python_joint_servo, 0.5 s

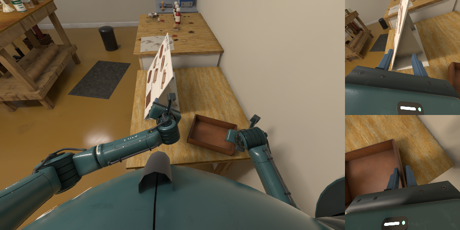R joints -9 15 -3 115 -2 -79 33, 409 -313 35, 45 -22 -86, -43 -90 0, 19. L joints 40 11 -75 94 -26 -81 52, 542 0 158, 93 7 -36, -11 -88 -46, 50. Torso joints 462. Base. Head -5 50. Camera 106 -6 605, 64 -5 -77, -8 -100 0
right.servo_j([-0.159, 0.260, -0.044, 2.010, -0.035, -1.386, 0.585])
right.gripper.move(0.019)
left.servo_j([0.703, 0.195, -1.311, 1.636, -0.458, -1.406, 0.912])
left.gripper.move(0.050)
torso.move(0.462)
base.move(0.000, 0.000, 0.000)
head.move(-0.082, 0.879)

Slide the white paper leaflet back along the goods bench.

right.servo_j([-0.056, 0.248, -0.095, 2.171, -0.053, -1.645, 0.593])
right.gripper.move(0.070)
left.servo_j([0.712, 0.186, -1.340, 1.564, -0.595, -1.404, 0.967])
